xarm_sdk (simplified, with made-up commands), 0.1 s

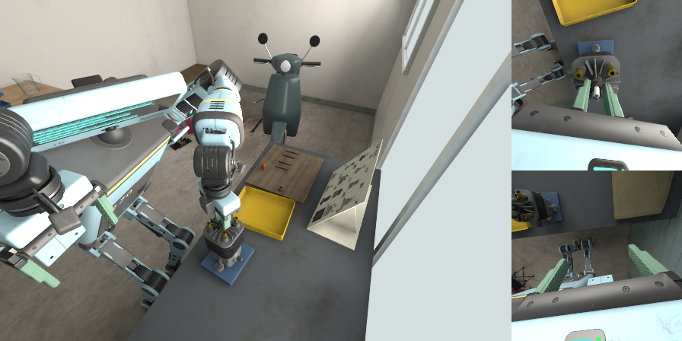R 336 -272 1125, 0 0 -100, 0 -100 0, 110. L 473 -46 961, 0 0 -100, 87 -50 0, 24. Base. Camera 677 -371 1484, -24 70 -67, 95 33 0
right.set_servo_cartesian([335.8, -272.0, 1125.3, -180.0, 0.0, 0.0])
right.set_gripper_position(850)
left.set_servo_cartesian([472.6, -45.9, 960.6, 180.0, 0.0, 60.0])
left.set_gripper_position(185)
base.move(0.0, 0.0, 0.0)

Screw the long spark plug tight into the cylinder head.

right.set_servo_cartesian([335.6, -272.1, 1125.3, -180.0, 0.0, 0.0])
left.set_servo_cartesian([472.6, -45.9, 961.5, 180.0, 0.0, 66.5])
base.move(0.0, 0.1, 0.0)
